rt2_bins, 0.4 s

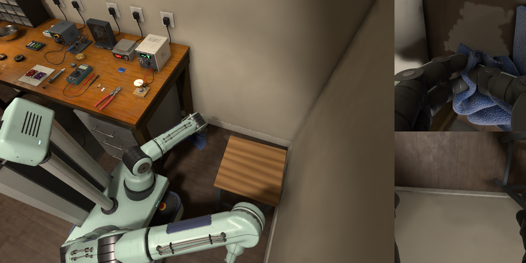R 612 42 733, 0 0 -100, 0 100 0, 152, tips 0 -92 177, 15 90 178, -15 90 178. L 83 913 33, -27 43 -86, 14 -87 -47, 0, tips 0 20 174, 15 1 176, -15 1 176. Camera 578 -98 1588, -26 50 -82, 92 39 -5

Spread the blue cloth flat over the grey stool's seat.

0 128 128 128 128 128 128 0 128 128 128 128 128 128 128 128 128 146 132 128 131 121 121 255 128 128 128 128 128 128 128 128 128
